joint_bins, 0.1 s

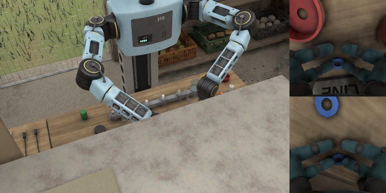R joints 88 27 -112 69 -84 67 99, 559 -173 796, 1 0 -100, -53 85 0, 12, tips 19 -14 109, 19 14 109, -19 16 110, -19 -15 110. L joints 100 24 -126 96 -83 57 146, 457 99 797, 0 0 -100, 20 98 0, 12, tips 19 14 109, 19 -14 109, -19 -15 110, -19 15 110. Torso joints 662. Base. Camera 1135 -413 1783, -67 24 -70, 36 93 -3

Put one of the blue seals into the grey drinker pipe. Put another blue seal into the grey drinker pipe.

133 132 129 137 128 131 132 27 128 128 128 128 128 128 128 128 128 128 128 128 133 131 130 133 130 131 128 27 128 128 128 128 128 128 128 129 127 128 128 128 128 128 128 128
